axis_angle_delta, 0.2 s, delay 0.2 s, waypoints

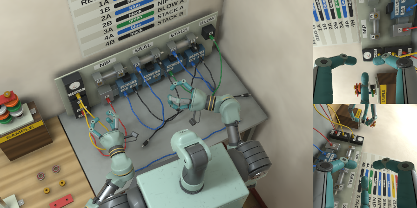R 478 -140 321, 59 81 1, 22 -17 96, 41, tips 0 -29 133, 25 14 132, -25 14 132. L 512 121 279, 100 -4 3, 1 -40 -91, 42, tips 0 29 133, 25 -15 133, -25 -14 133. Base. Camera -330 244 1761, 47 -19 -86, -39 -92 -1

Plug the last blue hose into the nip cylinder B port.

right position: -0.1 0.4 0.2; rotation: -0.78 0.52 -0.35 0.3; gripper: 4.1; thumb: 0.0 0.0 0.0; index: 0.0 0.1 -0.1; middle: -0.1 0.1 -0.1
left position: -0.1 0.4 -0.1; gripper: 4.2; thumb: 0.0 0.2 0.1; index: 0.0 0.0 0.0; middle: -0.1 0.0 0.0
base: 0.0 0.1 0.0
